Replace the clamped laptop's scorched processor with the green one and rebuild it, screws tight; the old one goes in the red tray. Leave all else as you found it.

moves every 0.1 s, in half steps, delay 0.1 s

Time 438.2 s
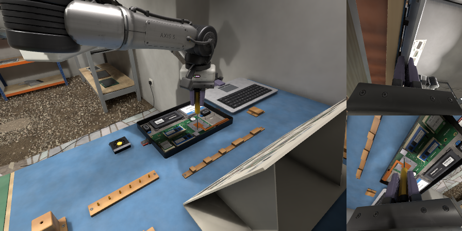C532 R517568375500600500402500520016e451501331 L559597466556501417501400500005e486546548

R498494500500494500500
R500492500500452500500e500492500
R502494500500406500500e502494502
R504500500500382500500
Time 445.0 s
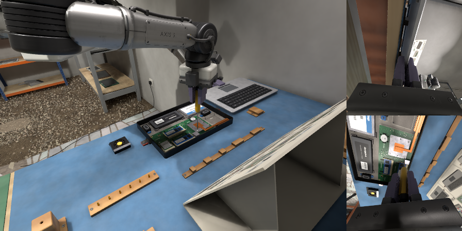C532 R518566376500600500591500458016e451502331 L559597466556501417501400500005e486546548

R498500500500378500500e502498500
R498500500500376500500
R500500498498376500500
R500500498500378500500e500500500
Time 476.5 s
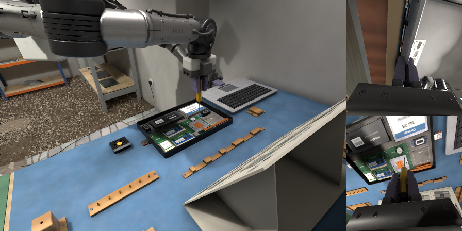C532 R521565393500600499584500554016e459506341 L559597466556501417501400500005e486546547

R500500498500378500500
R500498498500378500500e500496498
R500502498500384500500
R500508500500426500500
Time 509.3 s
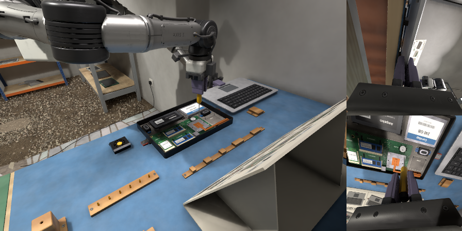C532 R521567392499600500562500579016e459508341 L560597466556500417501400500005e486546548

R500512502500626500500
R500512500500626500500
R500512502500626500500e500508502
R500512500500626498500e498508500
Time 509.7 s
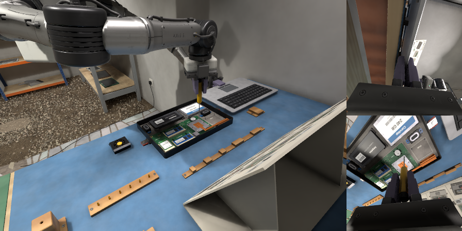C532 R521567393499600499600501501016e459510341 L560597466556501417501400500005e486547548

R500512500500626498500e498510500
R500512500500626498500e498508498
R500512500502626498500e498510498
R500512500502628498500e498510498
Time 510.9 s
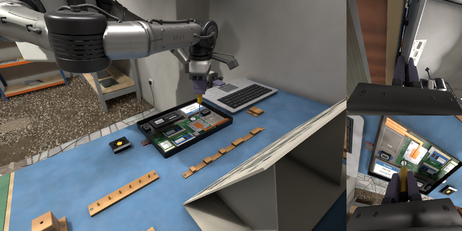C532 R522567392500600500469500405016e459512341 L560597466556501417501400500005e486546548

R502482496500454500500
R508486492500410500500e500484498
R509494489500388500500e500484498
R509498489500384500500
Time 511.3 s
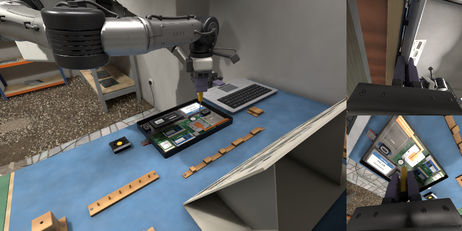C532 R522564391500600500512500401016e459510341 L559597466556501417501400500005e486546548

R507500490500384500500
R505500490500384500500
R505502490500382500500e498496498
R505502488500382500500e500490498
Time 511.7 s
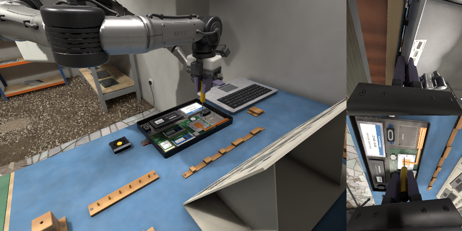C532 R524565389500600500588500452016e459509340 L559597466556501417501400500005e486546548

R507500488500384498500e500492498
R507500488500384498500e500496498
R507498488500382500500
R505502486498382500500
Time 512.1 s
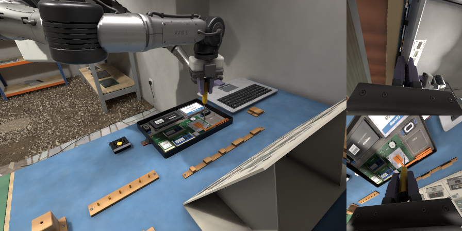C532 R525565386500600500597500524016e458508340 L559597466556501417501400500005e486546548

R507500486500382500500
R507500486500382500500e498496498
R507500486500382500500e498494498
R507500486500390498500e500494498
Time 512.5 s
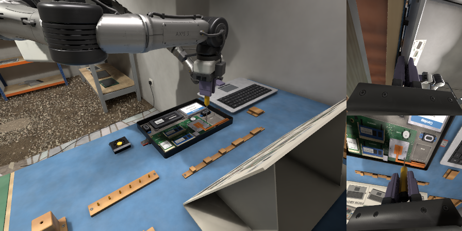C532 R526565383500600500545500589016e458508340 L559597466556501417501400499005e486547548

R506502492500430500500
hold
R500500500500496500500
hold
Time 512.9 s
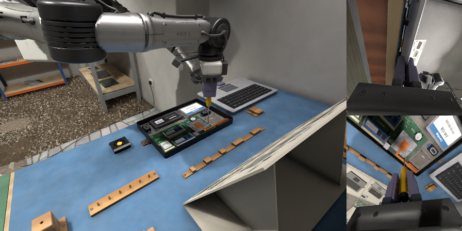C532 R527565382500600500505500600016e458508340 L559597466556501417501400500005e486546548

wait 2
R500502502
R500510502
R500516500500508500500
R500512500500548500500
R500506502500594500500
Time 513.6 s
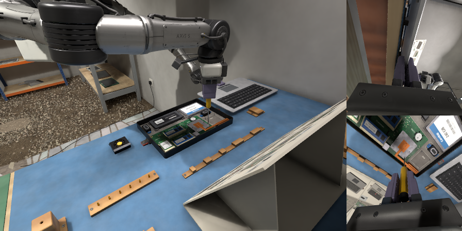C532 R527566382500600500507500600016e458509340 L559597466556501417501400500005e486546548

R500506502500618500500e504502504
R502506502500624500500
R502506500500624500500
R502506500500624500500
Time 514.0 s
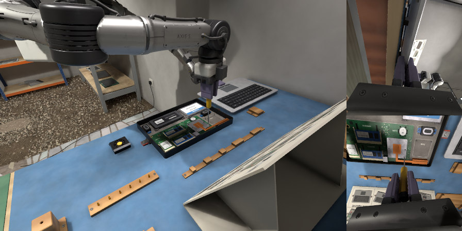C532 R528566382500600500574500568016e459509340 L559597466556501417501400500005e486546548

R500506500500624500500e502502502
R500506500500624500500
R500506500498624500500
R500506498500624500500
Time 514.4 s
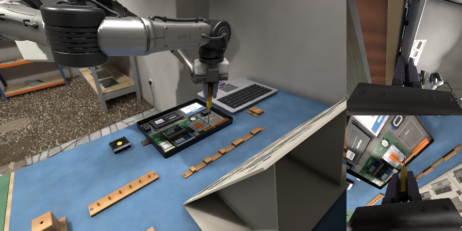C532 R528566382500600500599500485016e459510340 L559597466556501417501400500005e486546548

R500506498500626500500e502504502
R500506498500626500500
R500506498500624502500
R500506498500624500500e502504502
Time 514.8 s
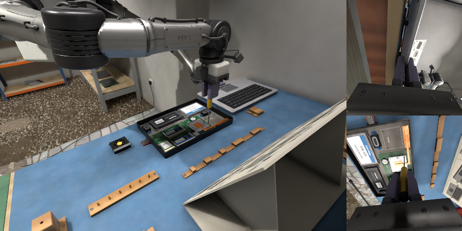C532 R528566382500600500540500408016e458511340 L559597466556501417501400500005e486546548

R498506498500624500500
R498506498500624500500
R498506498500624500500e500504500
R498506498500624500500
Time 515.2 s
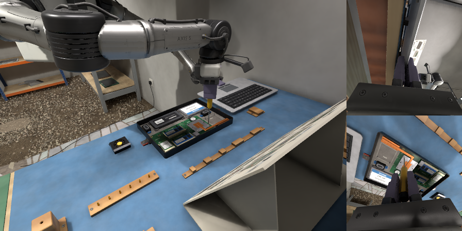C532 R528566382500600500464500407016e458512340 L559597466556501417501400500005e486546548

R498506500500624500500
R498506500500626500500
R498506500500626500500e496508498
R498506500502616500500
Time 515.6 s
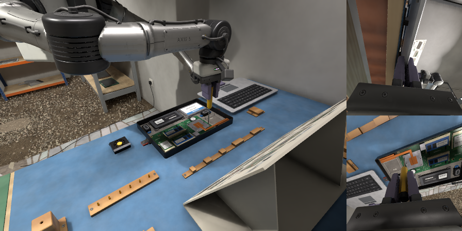C532 R528566382500600499405500470016e458513340 L559597466556501417501400500005e486546548

R498506500500574500500
R498506500500530500500
hold
hold
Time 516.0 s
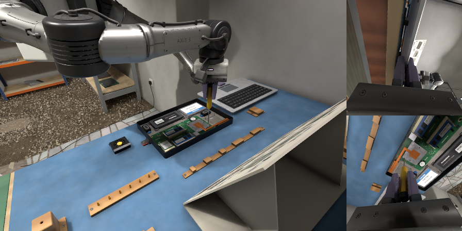C532 R528566382500600500403500525016e458514340 L559597466556501417501400500005e486546548

R500500500
R500494500500492500500
R500492500500450500500e500488498
R502496500500406500500e502486500
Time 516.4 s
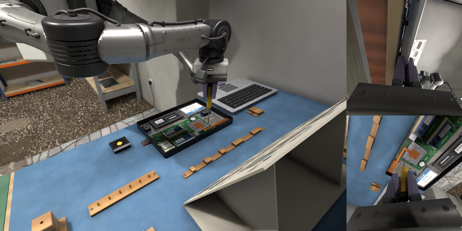C532 R528566382500600500402500519016e458514340 L559597466556501417501400500005e486546548

R502498500500382500500
R502500500500378500500
R502500500500378500500e502496502
R502500502500378500500
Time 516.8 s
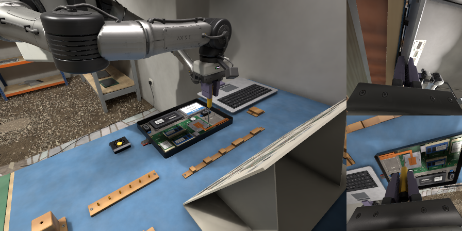C532 R528566381500600500420500440016e458512340 L559597466556501417501400500005e486546548

R502498504500376500500
R500500504500376500500e500494500
R500500502500378500500
R500500502500378500500
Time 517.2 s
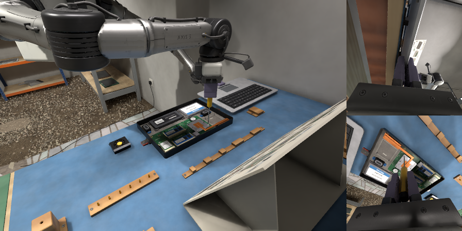C532 R528566382500600500497500400016e458511340 L559597466556501417501400500005e486546548

R500500502500376500500e500494500
R500500502500376500500
R500498502498378500500
R498500502498378500500e498494498
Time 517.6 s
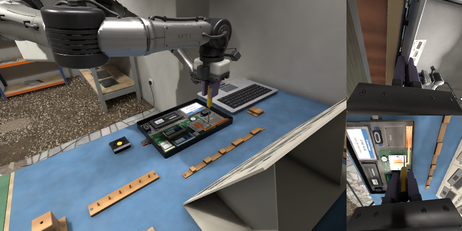C532 R528566382500600500576500435016e459510341 L559597466556501417501400500005e486546548

R498500500500376500500
R498500498500378500500
R498500500500378500500e496496496
R498500500500376500500
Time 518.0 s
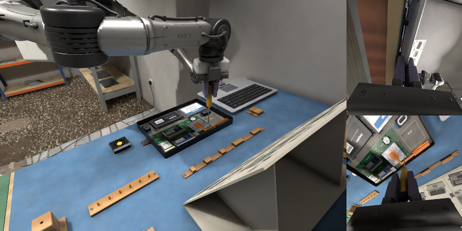C532 R528566382500600500598500519016e459510340 L559597466556501417501400500005e486546548

R498500498500376500500
R498502498500378500500e500496498
R498500498500378500500
R500498498500386500500
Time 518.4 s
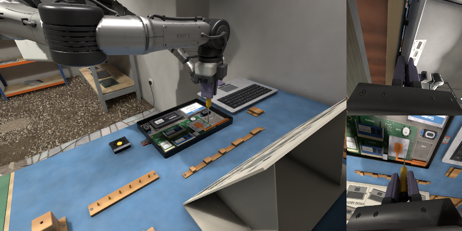C532 R527566382500600500547500588016e458509340 L559597466556501417501400500005e486546548

R500506498500426500500
R500512500500480500500
R500510500500544500500e502502502
R500506502500594500500e502498502
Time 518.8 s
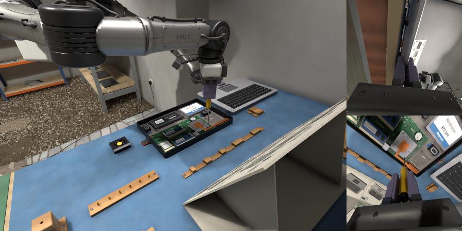C532 R527566382500600500518500598016e458509340 L559597466556501417501400500005e486546548

R500506502500620500500
R500506502500624500500
R502506500500626500500
R502506500500626500500e500506502
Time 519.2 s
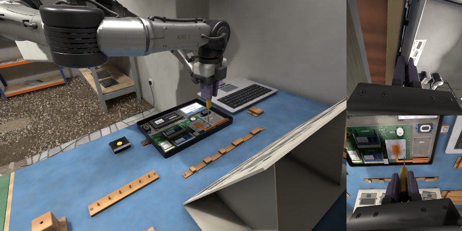C532 R528567382500600500581500559016e458510340 L559597466556501417501400500005e486546548

R502506500500626500500
R502506500500626500500e504500504
R502506500498624500500
R500506498498624500500
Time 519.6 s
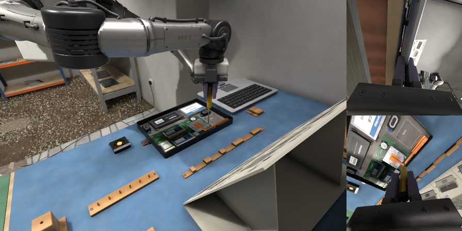C532 R528567382500600500596500474016e458510340 L559597466556501417501400500005e486546548

R500506498500626500500
R500506498500626500500e502504502
R500506498500626500500
R500506498500626500500
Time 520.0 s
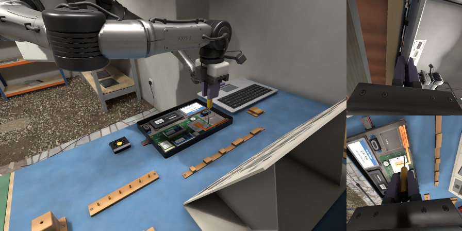C532 R528567382500600500540500408016e458511341 L559597466556501417501400500005e486546548

R498506498500626500500e500508500
R498506498500624500500
R498506498500624500500e498504498
R498506498500626500500
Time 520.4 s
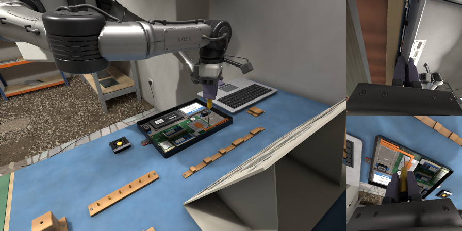C532 R528567382500600500454500411016e458512340 L559597466556501417501400500005e486546548

R498506500500626500500
R498506500500626500500e500504500
R498506500500624500500
R498506500500616500500
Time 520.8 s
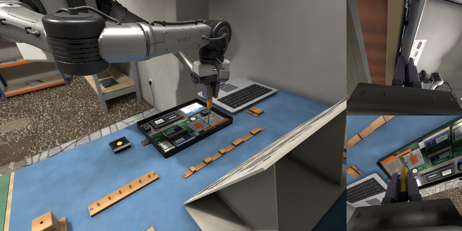C532 R528567382500600500402500481016e458513340 L559597466556501417501400500005e486546548

R498506500500576500500
R498506500500532498500
hold
hold
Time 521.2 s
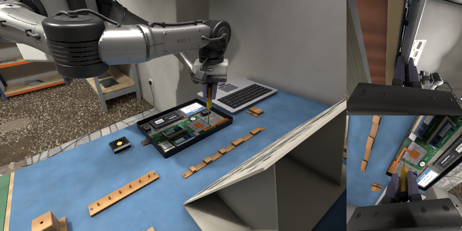C532 R528567382500600500403500525016e458514340 L559597466556501417501400500005e486546548

R500500500
R500494498500492500500
R500492498500452500500
R502494500500406500500e502486500
R504498502500382500500
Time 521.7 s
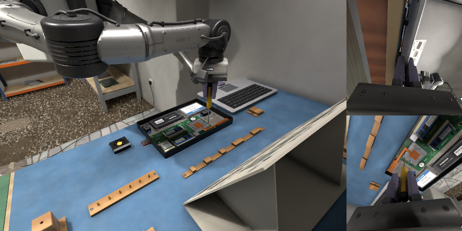C532 R528566381500600500400500502016e458513340 L559597466556501417501400500005e486546548

R504500500500378500500
R502500502500378502500
R500500502500378500500e500492500
R502500502500376500500
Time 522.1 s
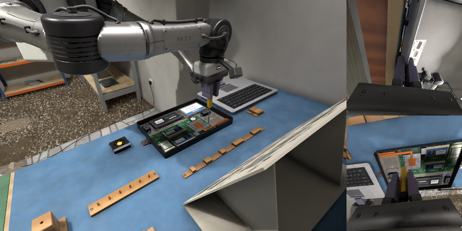C532 R528566382500600500435500424016e458512340 L559597466556501417501400500005e486546548

R502500502500376500500
R500500504500378500500
R500500504500378500500e500492500
R498500502498376500500
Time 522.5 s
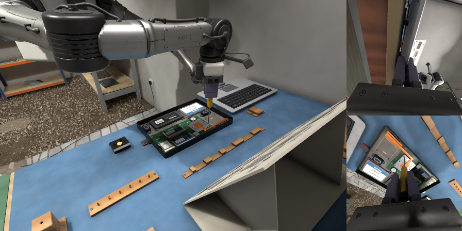C532 R528566382500600500508500400016e458512341 L559597466556501417501400500005e486546548

R500500502498376500500
R498498502500378500500e502492500
R498500500500378500500
R498498498500378500500
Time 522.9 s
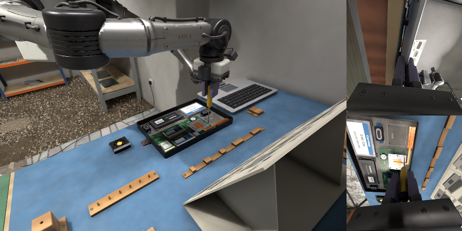C532 R528566383500600500583500444016e459510341 L559597466556501417501400500005e486547548

R498500500500378500500
R498500500500376500500e498496498
R498500500500376500500
R498500498500378500500
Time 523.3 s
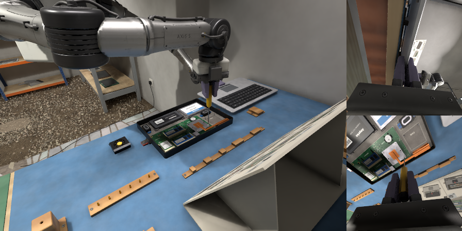C532 R528566382500600500595500530016e458510340 L559597466556501417501400500005e486546548

R498502498500378500500e500498498
R500500498500376500500
R500500498500384500500
R500506498500428500500e498498498
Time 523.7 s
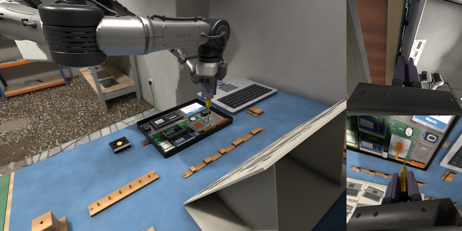C532 R527566382500600500536500593016e458509340 L559597466556500417500400500005e486546548

R500512500500480500500
R500508500500544500500
R500506502500594500500
R500506502500620500500e502502502
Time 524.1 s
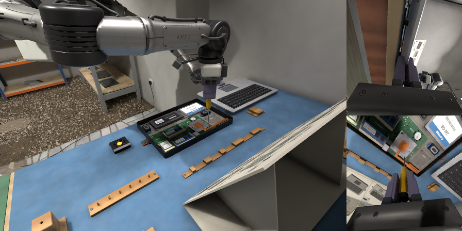C532 R527567382500600500518500598016e458509340 L559597466556501417501400500005e486546548

R502506502500626500500
R502506500500626500500
R502506500500624500500
R502506500500624500500e500506502
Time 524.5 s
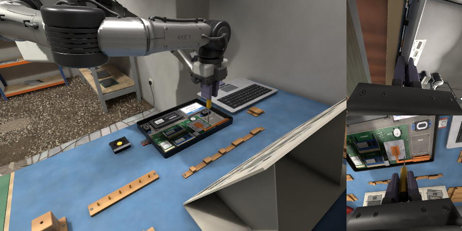C532 R528567382500600500587500549016e459510340 L559597466556501417501400500005e486547548

R502506500498626500500
R500506500498626500500
R500506498500626500500e498504498
R500506498500624500500
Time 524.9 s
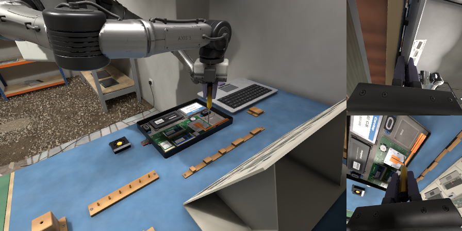C532 R528567382500600500588500453016e458511341 L559597466556501417501400500005e486546548

R500506498500624500500
R500506498498624500500e498508500
R500506498500626500500
R498506498500626500500e498504498
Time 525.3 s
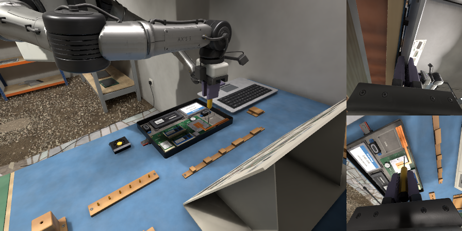C532 R528567382500600500530500405016e458512341 L559597466556501417501400500005e486546548

R498506498500626500500
R498506498500624500500
R498506498500624500500e500504500
R498506498500626500500
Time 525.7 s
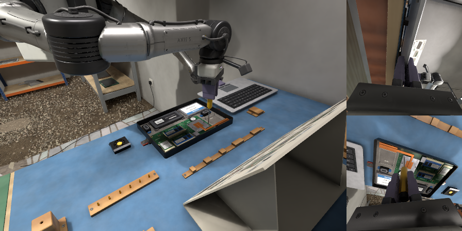C532 R528567382500600500435500424016e458513340 L559597466556501417501400500005e486546548

R498506500500626500500
R498506500500626500500
R498506500500616500500e496508498
R498506500500576500500
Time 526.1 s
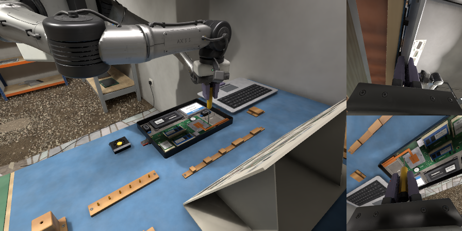C532 R528567382500600500400500492016e458514340 L559597466556501417501400500005e486546548

hold
hold
hold
R498500500
R498494498500494500500
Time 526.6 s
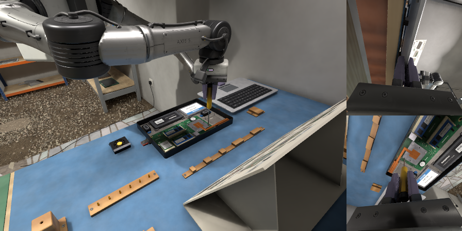C532 R528567382500600500403500525016e458515340 L559597466556501417501400500005e486546548

R500492498500452500500
R504494500500406500500e500492500
R504498502500382500500
R502500502500378500500e504488502
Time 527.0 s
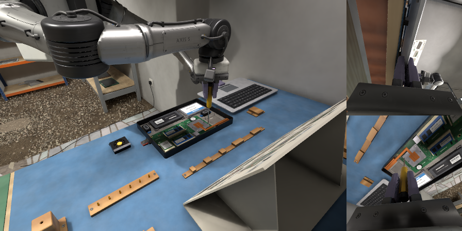C532 R528566381500600500400500491016e458514340 L559597466556501417501400500005e486546548

R502502502500378500500
R502500500500378500500
R502500502500378500500
R500500502500376500500e504490502
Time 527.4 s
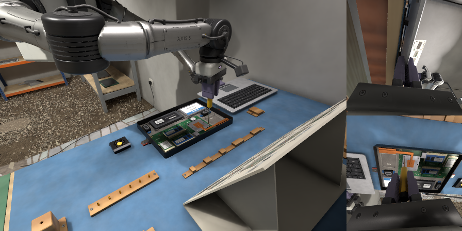C532 R528566382500600500454500411016e458512340 L559597466556501417501400500005e486546548

R500498502500376500500
R500498502500378500500
R500500502498378500500
R498500504498376500500e502494502
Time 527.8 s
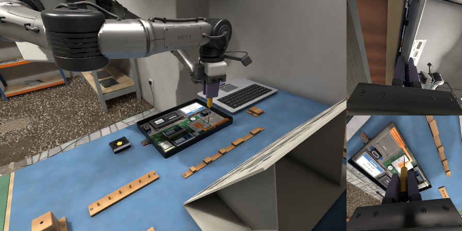C532 R528566382500600500530500405016e458511340 L559597466556501417501400500005e486547548

R498500504500376500500
R498500502500378500500
R498500500500378500500e502494500
R498500500500378500500
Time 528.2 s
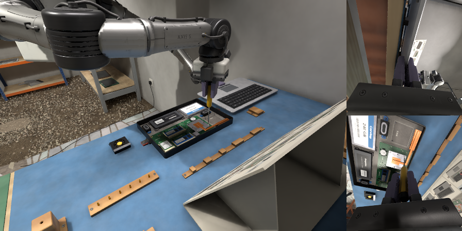C532 R528566383500600500593500464016e459511341 L559597466556501417501400500005e486546548

R498498498500376500500
R498500498500376500500e500494498
R498500498500378500500
R498500498500378500500
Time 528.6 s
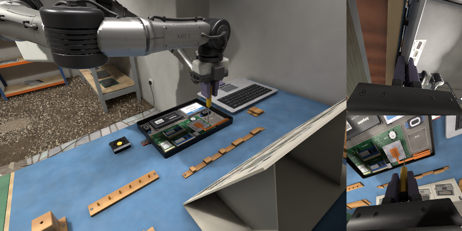C532 R528566382500600500580500560016e458509340 L559597466556501417501400500005e486547548

R498500498500376500500
R500502498500384500500e498494498
R500506498500428500500
R502510500500480500500
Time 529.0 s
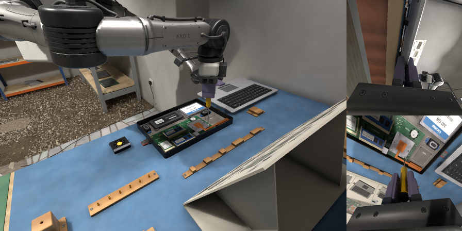C532 R527566382500600500517500599016e458509340 L559597466556501417501400500005e486547548

R500510502500544500500
R500506502500594500500
R500506502500620500500
R502506502500626500500e500504502
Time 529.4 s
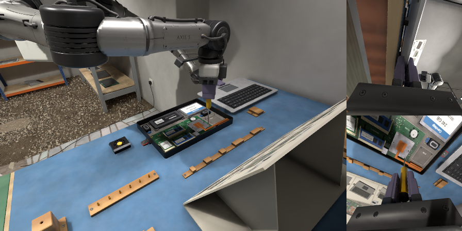C532 R527567382500600500537500593016e458510340 L559597466556501417501400500005e486546548

R502506500500624500500
R502506500500624500500
R502506500500626498500e500504500
R502506500498626500500
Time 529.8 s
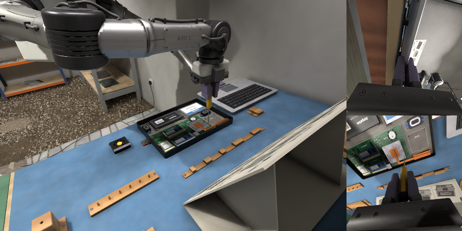C532 R528567382500600500596500529016e458511340 L559597466556501417501400500005e486546548

R502506500500624500500
R500506498500624500500e500506500
R500506498500626498500
R500506498500626500500
